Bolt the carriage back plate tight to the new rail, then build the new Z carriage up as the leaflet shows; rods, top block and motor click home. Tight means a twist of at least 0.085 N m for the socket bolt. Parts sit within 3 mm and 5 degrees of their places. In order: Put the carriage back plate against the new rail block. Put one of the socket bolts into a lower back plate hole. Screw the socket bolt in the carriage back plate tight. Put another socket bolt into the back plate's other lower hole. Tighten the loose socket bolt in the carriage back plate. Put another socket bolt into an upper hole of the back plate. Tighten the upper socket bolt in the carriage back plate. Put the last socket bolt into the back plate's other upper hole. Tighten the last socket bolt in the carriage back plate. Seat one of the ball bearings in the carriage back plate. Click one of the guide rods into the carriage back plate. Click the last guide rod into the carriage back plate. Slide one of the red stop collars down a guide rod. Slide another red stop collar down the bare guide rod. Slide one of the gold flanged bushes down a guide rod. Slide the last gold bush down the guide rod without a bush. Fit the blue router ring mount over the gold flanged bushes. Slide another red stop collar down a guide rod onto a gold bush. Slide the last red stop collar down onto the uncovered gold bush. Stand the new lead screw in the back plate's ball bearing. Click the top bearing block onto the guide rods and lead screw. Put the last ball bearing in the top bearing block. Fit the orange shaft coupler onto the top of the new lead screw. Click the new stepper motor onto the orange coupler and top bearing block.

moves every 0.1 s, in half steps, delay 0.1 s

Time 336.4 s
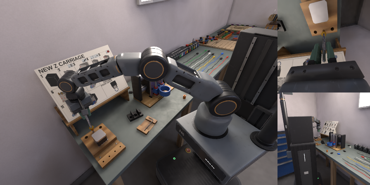C537 R427617362500600500430500429019e510552358

hold
R500500500500500500496
hold
R500500500500500500497
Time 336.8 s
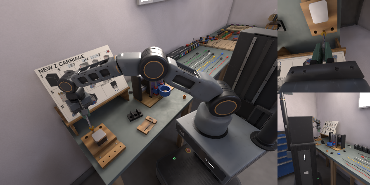C537 R427617362500600500430500429011e510552358

hold
hold
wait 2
R500472500
R502446502
